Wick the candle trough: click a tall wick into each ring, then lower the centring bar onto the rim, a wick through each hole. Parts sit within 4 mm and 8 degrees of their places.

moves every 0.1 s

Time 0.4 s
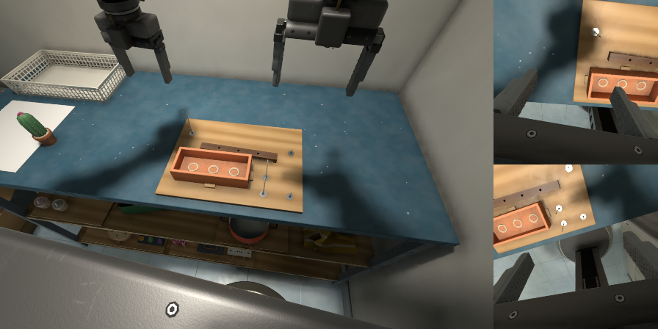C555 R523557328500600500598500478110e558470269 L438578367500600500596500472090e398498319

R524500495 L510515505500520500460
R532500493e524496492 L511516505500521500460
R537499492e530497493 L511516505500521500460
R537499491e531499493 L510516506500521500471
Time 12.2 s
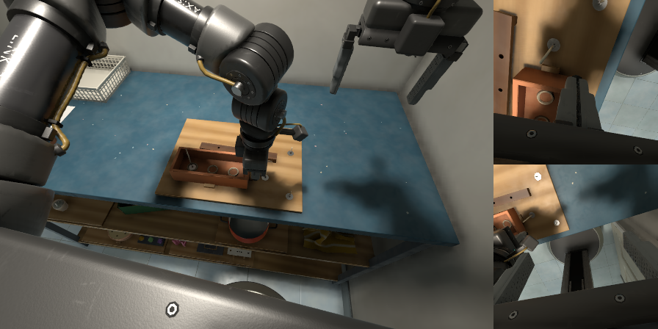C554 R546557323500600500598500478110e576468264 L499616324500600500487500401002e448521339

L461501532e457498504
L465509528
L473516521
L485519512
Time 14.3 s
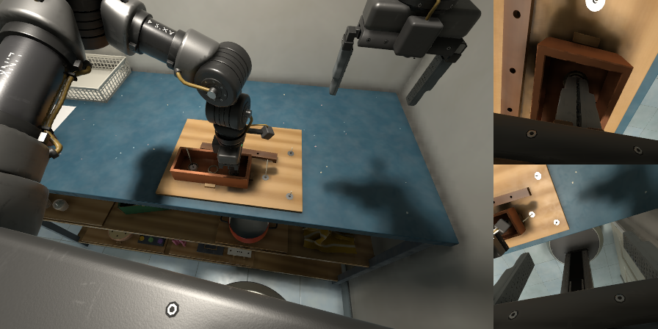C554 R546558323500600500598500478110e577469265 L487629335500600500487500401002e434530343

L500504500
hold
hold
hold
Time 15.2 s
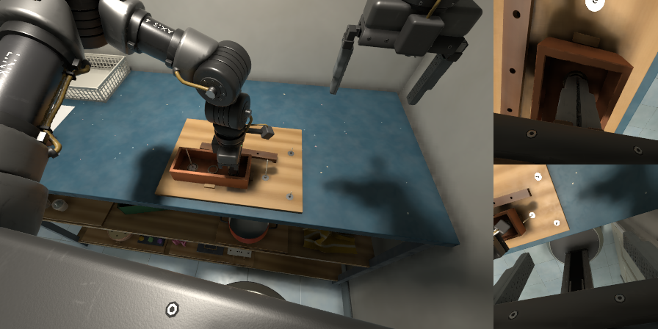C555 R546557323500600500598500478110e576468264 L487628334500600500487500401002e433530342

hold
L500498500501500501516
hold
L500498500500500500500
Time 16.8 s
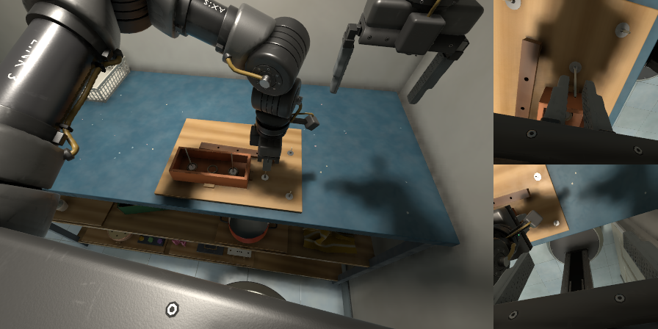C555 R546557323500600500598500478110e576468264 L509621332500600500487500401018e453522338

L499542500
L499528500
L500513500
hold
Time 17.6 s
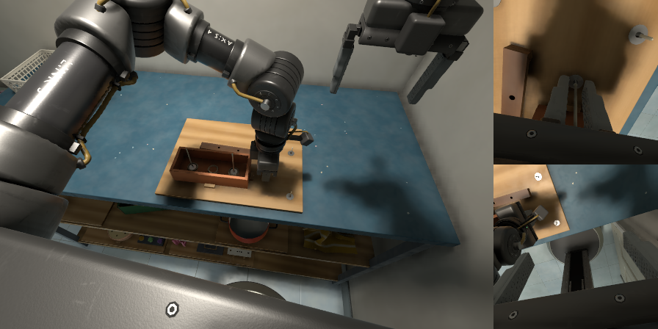C555 R546557323500600500598500478110e577468264 L509631332500600500487500401018e456532340

L500500500
hold
hold
hold
hold
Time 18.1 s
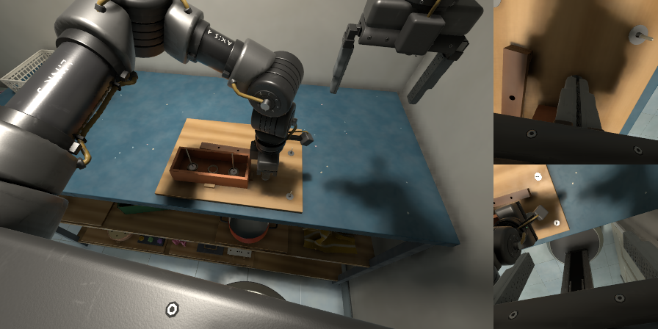C555 R546557323500600500598500478110e576468264 L509631332500600500487500401002e456532340

hold
hold
L500491500
L500480500e499482496
L499464500
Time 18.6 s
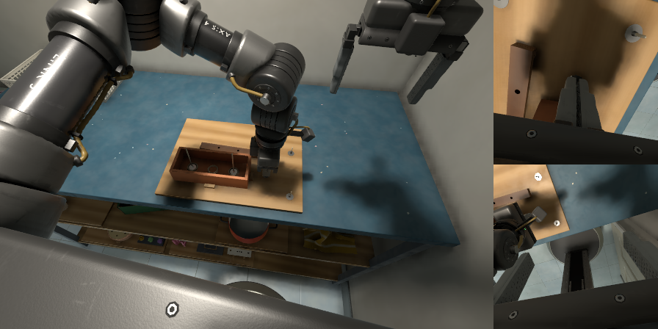C555 R546557323500600500598500478110e576468264 L509626332500600500487500401002e455529339

L497454500
L489449501
L478453502
L464465505
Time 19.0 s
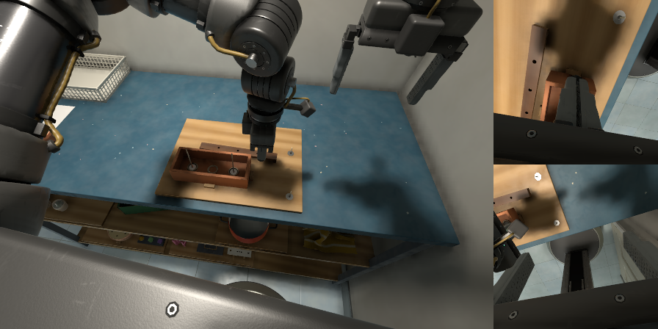C555 R546557323500600500598500478110e576468264 L503607332500600501487501401002e448516337

L452480507e452483497
L446493508e448491498
L444501507
L448511507
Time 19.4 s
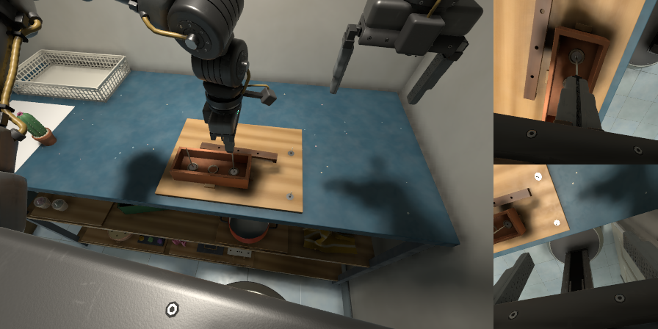C555 R546557323500600500598500478110e577468264 L483605335501600500487500401002e428512336

L454522506
L469537504
L484545503
L495540501e503525509
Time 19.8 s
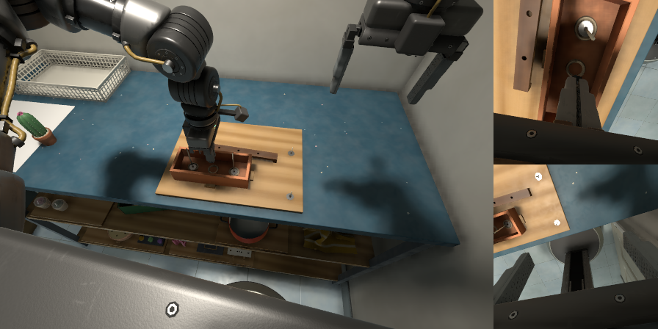C555 R546557323500600500598500478110e577468264 L472619337500600500487500401002e417522338

L499527500e505517506
L501513499
L500505499
hold
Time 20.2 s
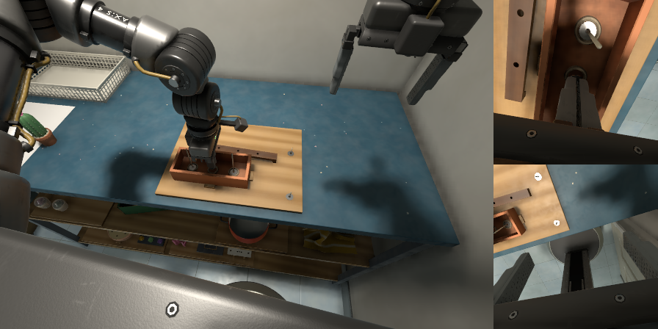C555 R546558323500600500598500478110e577468264 L472624337500600500487500401002e418527340

hold
hold
L500504500
L500508500
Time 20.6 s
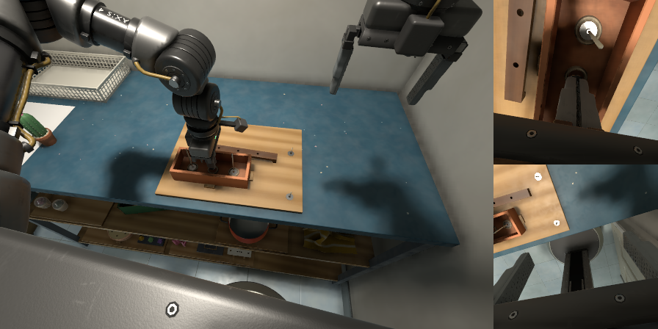C555 R546558323500600500598500478110e576468264 L471625337500600500487500401002e418527340

L500511500
R500500500 L500511500
L500513500
L500515500
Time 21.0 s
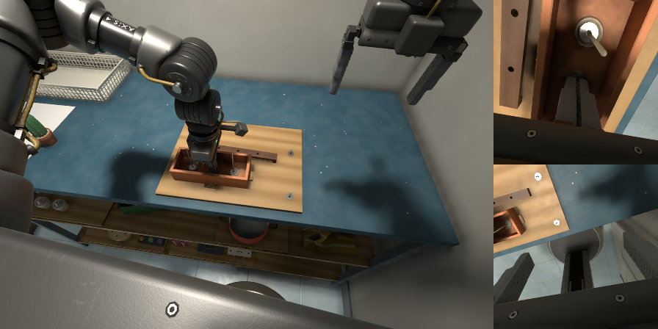C554 R546558323500600500598500478110e576469265 L472628337500600500487500401002e418530341

L499516501
hold
L499510501
L499505501
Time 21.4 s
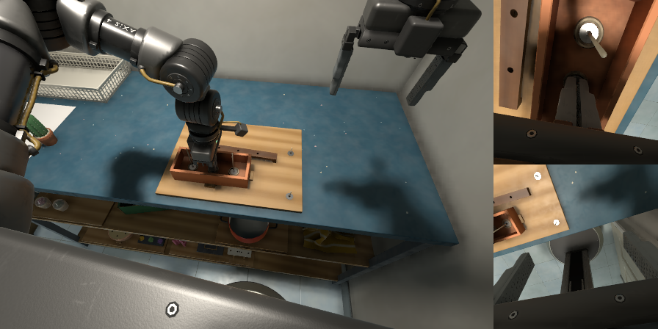C554 R546558323500600500598500478110e577469265 L472629337500600500487500401002e418530342

L499504501
hold
hold
hold
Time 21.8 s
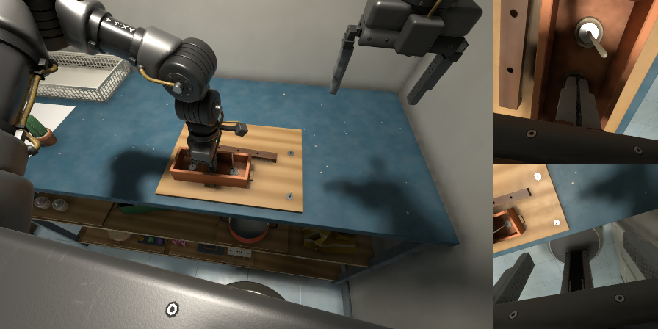C554 R546557323500600500598500478110e577468265 L472628337500600500487500401002e418530341

hold
L499501501
L499499501
L499498501
hold
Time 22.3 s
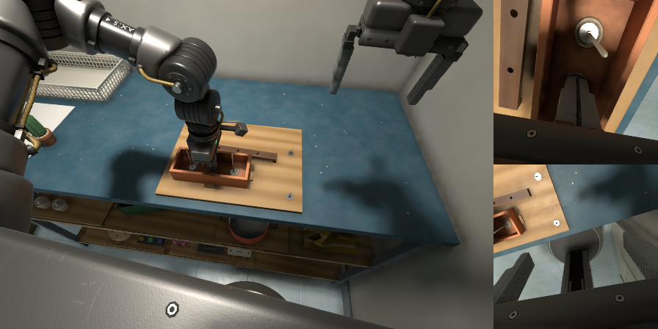C555 R546558323500600500598500478110e576468264 L472628337501600500487500401002e418530341

hold
L499498500501500501516
hold
hold
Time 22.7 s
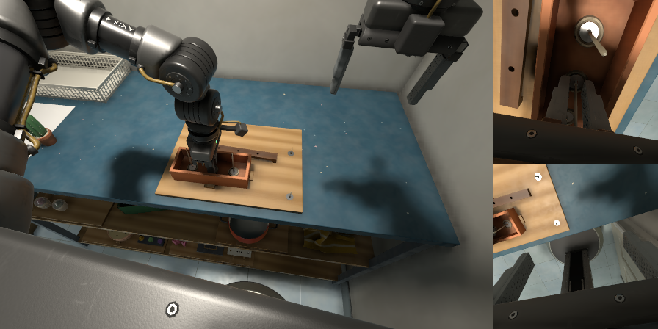C555 R546557323500600500598500478110e577468264 L472628337500600500487500401018e418530341

hold
L500498500
L500490500
L500479500
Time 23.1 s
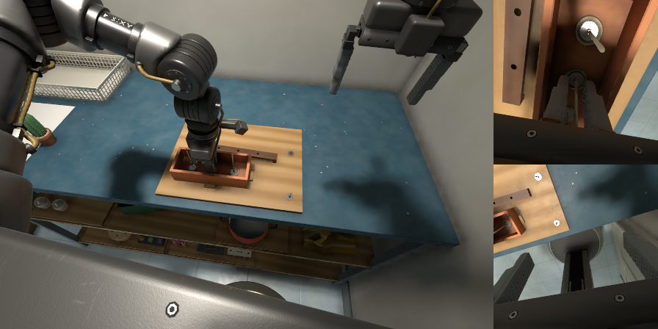C555 R546558323500600500598500478110e577468264 L471626337500600501487500401018e418529340

L500462500e494470490
L502450501500501500515e494462486
L509451508e501465487
L519461517499502500500e512474492
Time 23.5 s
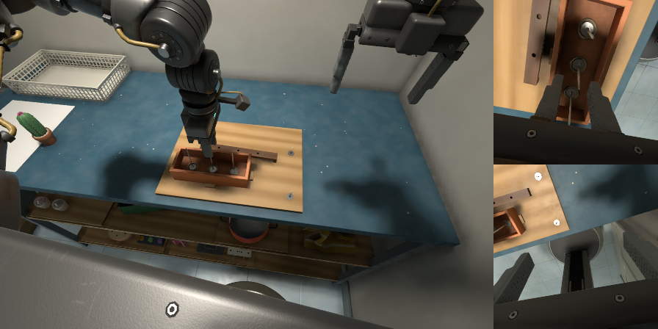C554 R546557323500600500598500478110e577468264 L474608339500600501486501401033e417516336

L531478529499502500500
L538494536500503500500
L536512534
L528525527500502500500
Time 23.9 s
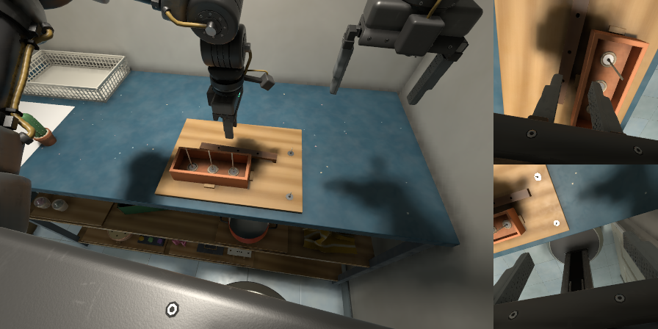C555 R546557323500600500598500478110e576468264 L485606350500600500483500402033e429515337

L515541515
L505551506501501500500
L499547500e506529509
L499534499e504519505
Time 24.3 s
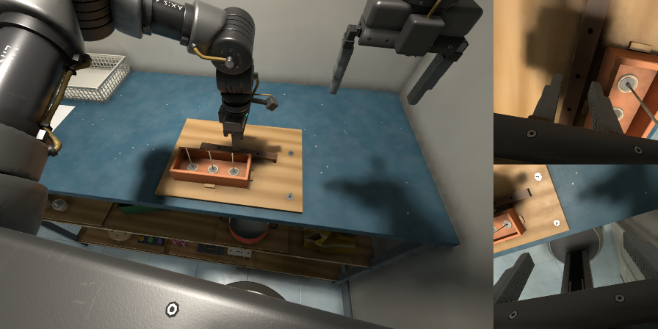C555 R546557323500600500598500478110e577468264 L489624354499600500481500402033e436527341

L500518500
hold
hold
hold
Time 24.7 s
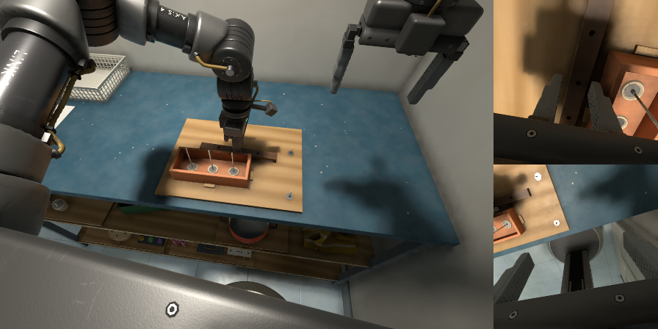C555 R546557323500600500598500478110e576468264 L489627354500600500481500402033e437529342

hold
L500504499
L500507499
L500510499
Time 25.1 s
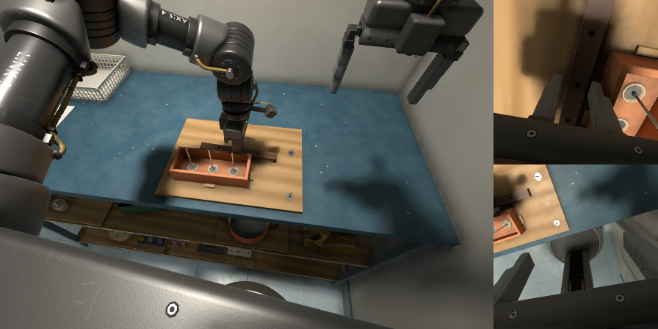C555 R546557323500600500598500478110e576468264 L489629354500600500481500402033e437530342

L500510500
L500510500
L500508500
L500505500
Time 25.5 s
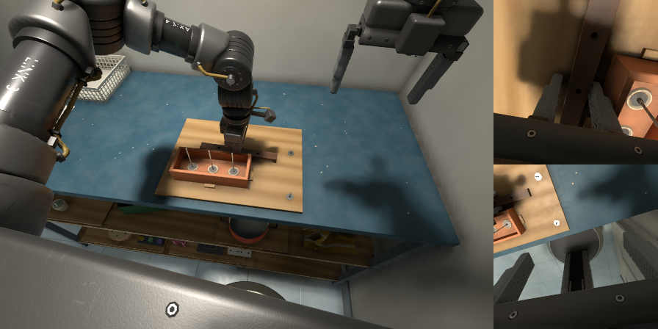C555 R546557323500600500598500478110e577468264 L489632354500600500481500402033e437533343

hold
hold
L500499500500500499467
hold
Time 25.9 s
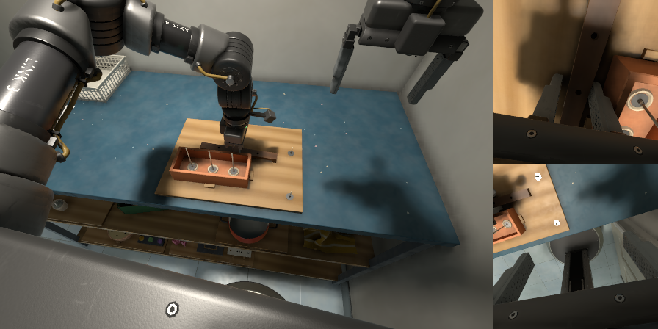C555 R546557323500600500598500478110e576468264 L489632354500600500481500402033e437533343

hold
hold
hold
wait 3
L500492499
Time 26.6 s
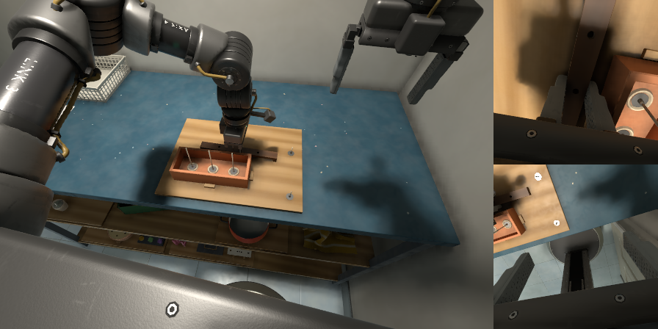C555 R546557323500600500598500478110e577468264 L489632354500600500481500402023e437533343

L500483499
L499468499
L497457497500499501500
L493450493500498501500e488464490
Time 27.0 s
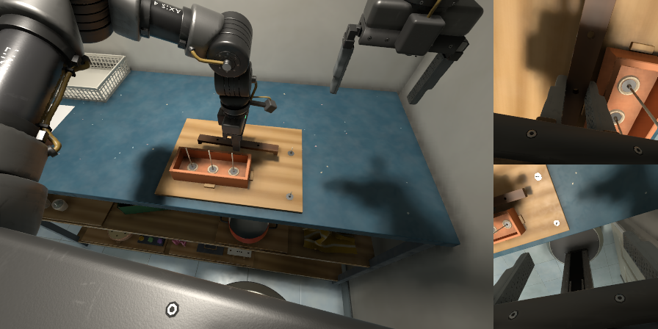C555 R546557323500600500598500478110e576468264 L489622353500600501482501402023e434526341

L487452488500497500500e482465488
L479462480499497500500
L471474473499497500500
L467489470
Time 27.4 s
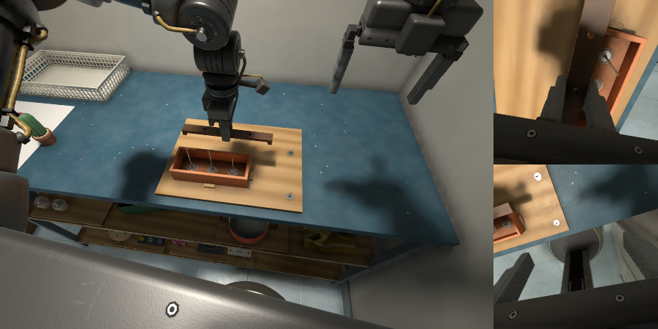C555 R546557323500600500598500478110e576468264 L483607348500600500485500401023e424515337

L468500470
L476507478
L487508487
L495506494
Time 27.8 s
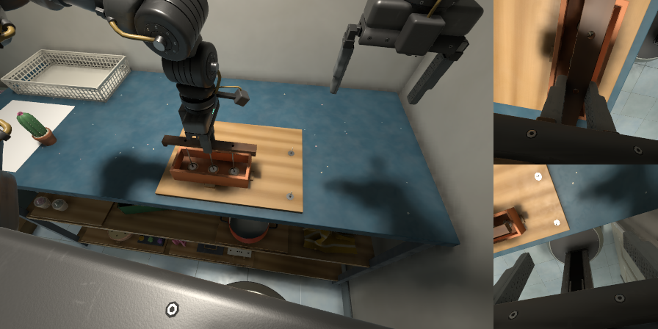C555 R546557323500600500598500478110e577468264 L472607337500600500486500401023e415515335

L499503498
hold
hold
hold
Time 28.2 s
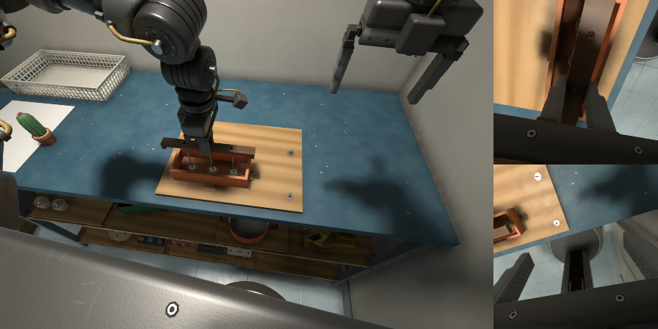C555 R546557323500600500598500478110e577468264 L471608337500600500486500401023e415516336

L500503500500499500500
L500505500
L500507500
L500508499
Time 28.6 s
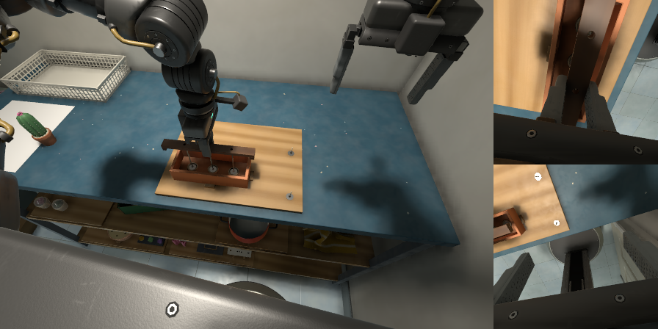C555 R546557323500600500598500478110e576468264 L471610337500600500487500401023e415517336

L500509499
L500509499e503503502
L500509500
L500509500
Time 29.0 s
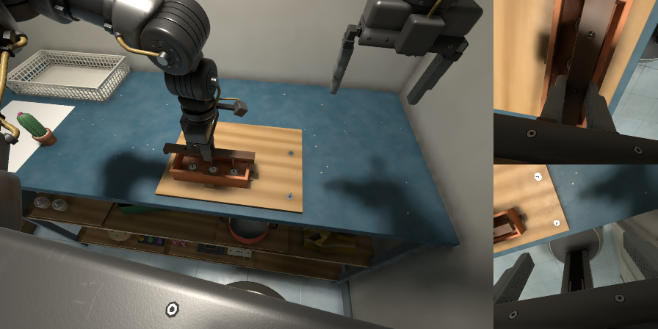C555 R546557323500600500598500478110e577468264 L471613337500600500487500401023e416519337

hold
hold
hold
L500510500
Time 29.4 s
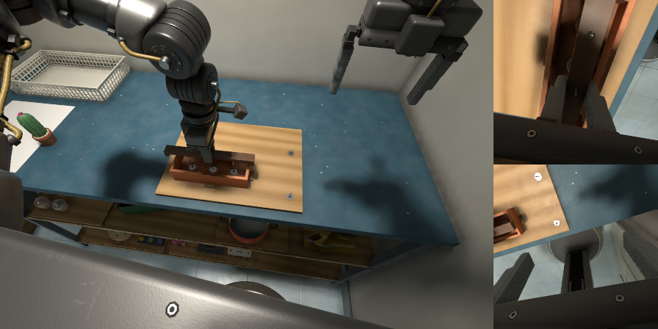C555 R546558323500600500598500478110e577468264 L471615337500600500487500401023e416520337

L500520500
L500523500
L500518500
L500510500
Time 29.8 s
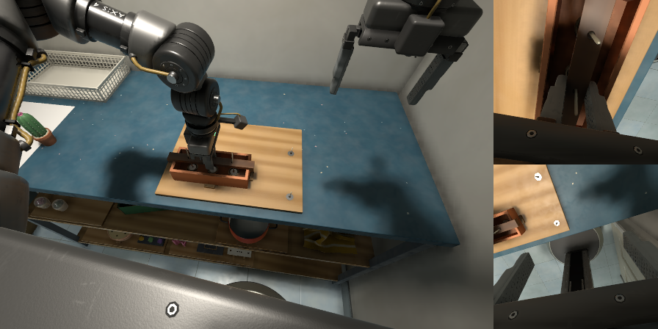C555 R546558323500600500598500478110e577468264 L471623337500600500487500401023e417526339

hold
hold
hold
hold
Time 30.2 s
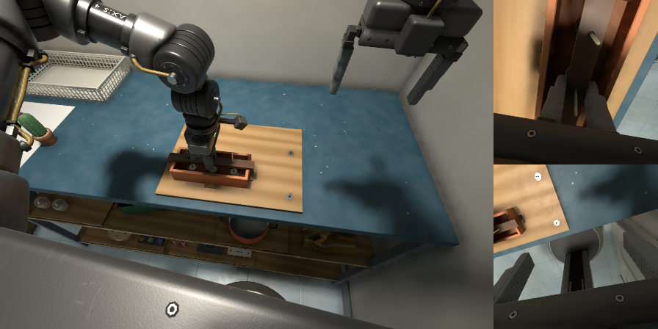C555 R546558323500600500598500478110e577468264 L471623337500600500487500401023e417526340

L500501500500500500515
hold
hold
hold
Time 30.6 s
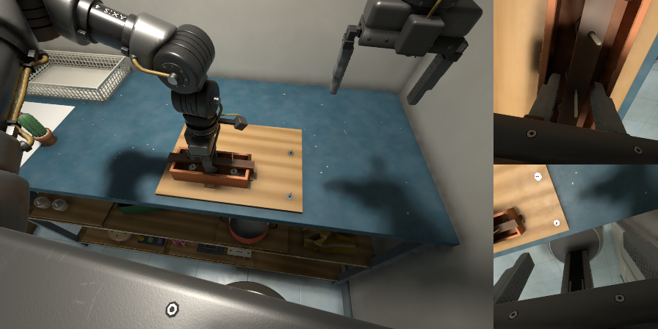C555 R546558323500600500598500478110e577468264 L471623337500600500487500401038e417526340

hold
hold
L500495500
L500487500
L500473500
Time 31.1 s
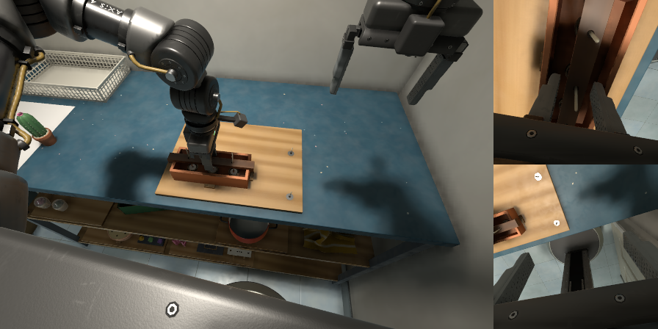C555 R546558323500600500598500478110e577468264 L471620337500600500487500401038e417525339

L500458500e494469488
L500448499500500500540e493460483
L501445499500500500540
L500452499500500500540
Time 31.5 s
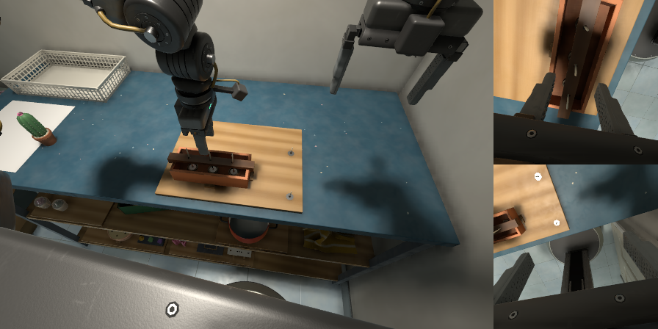C555 R546557323500600500598500478110e577468264 L471600337500600500487500401057e414511334

L500464500500500500540
L500478501500500501540
L500490501500500500532
hold
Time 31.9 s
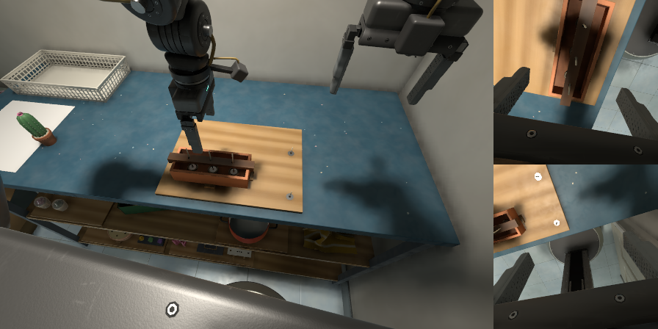C555 R546557323500600500598500478110e577468264 L471592337500600501487501401110e413505330

hold
hold
hold
hold
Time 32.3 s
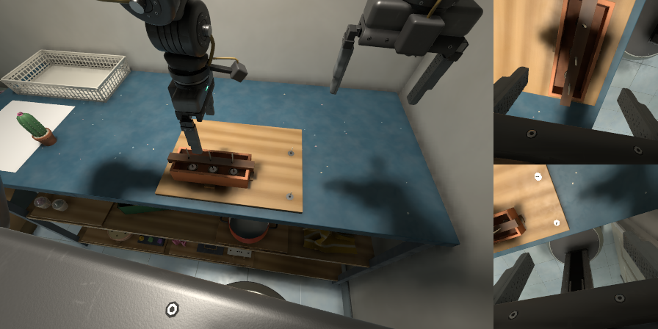C555 R546557323500600500598500478110e577468264 L471592337500600501487501401110e412505330

hold
hold
hold
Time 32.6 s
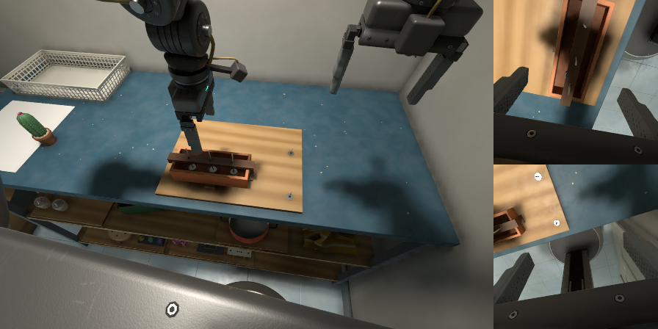C555 R546557323500600500598500478110e577468264 L471592337500600501487501401110e412505330

hold
hold
hold
hold
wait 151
done
